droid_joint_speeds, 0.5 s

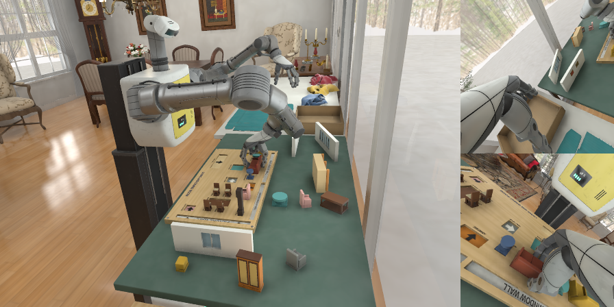R joints 97 33 -112 96 -41 67 56, 414 -20 35, 0 1 -100, -100 1 0, 41, tips 14 21 134, 26 78 135, 7 79 135, -11 47 60. L joints -6 81 34 115 99 -83 -8, 474 541 235, 0 0 -100, -87 50 0, 104, tips 9 10 133, 25 -112 135, 7 -113 135, -11 -113 131. Torso joints 638. Base. Camera 645 -1125 596, -26 87 -41, 96 25 -8

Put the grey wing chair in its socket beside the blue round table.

[0.10, 0.09, 0.06, 0.07, 0.06, 0.10, 0.02, 0.53, 0.000, -0.001, 0.000, 0.000, 0.004, 0.000, 0.000, 0.004, 0.000, 0.000, -0.006, 0.018, 0.00, 0.00, 0.00, 0.00, 0.00, 0.00, 0.00, 0.00, 0.000, 0.000, 0.000, 0.000, 0.000, 0.000, 0.000, 0.000, 0.000, 0.000, 0.000, 0.000, 0.000, 0.000, 0.000, 0.000]
